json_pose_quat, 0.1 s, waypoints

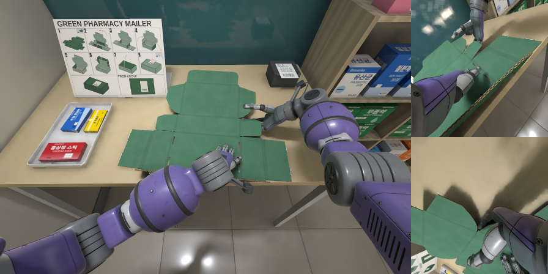R 630 -82 66, 11 99 -5, 10 -7 -99, 68, tips 15 6 125, 21 88 126, 4 90 126, -12 92 121. L 404 -13 1, -7 2 -100, -98 17 7, 31, tips 56 -104 74, 27 -144 97, 4 -156 98, -17 -143 100. Base. Head 7 53. Camera 143 9 546, 60 7 -79, 12 -99 0
{"right": {"position": [0.630, -0.082, 0.066], "rotation": [0.684, -0.726, -0.001, -0.073], "gripper": 0.068, "thumb": [0.015, 0.006, 0.125], "index": [0.021, 0.088, 0.126], "middle": [0.004, 0.090, 0.126], "ring": [-0.012, 0.092, 0.121]}, "left": {"position": [0.404, -0.013, 0.001], "rotation": [0.021, 0.644, -0.764, -0.029], "gripper": 0.031, "thumb": [0.056, -0.104, 0.074], "index": [0.027, -0.144, 0.097], "middle": [0.004, -0.156, 0.098], "ring": [-0.017, -0.143, 0.100]}, "base": [0.000, 0.000, 0.000], "head": [0.120, 0.919]}

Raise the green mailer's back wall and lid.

{"right": {"position": [0.629, -0.081, 0.067], "rotation": [0.684, -0.725, 0.000, -0.072], "middle": [0.004, 0.087, 0.126], "ring": [-0.012, 0.090, 0.121]}, "left": {"position": [0.399, -0.014, -0.017], "rotation": [0.027, 0.644, -0.764, -0.036], "gripper": 0.030, "middle": [0.004, -0.153, 0.102], "ring": [-0.017, -0.144, 0.099]}, "base": [-0.001, 0.000, 0.000], "head": [0.124, 0.919]}
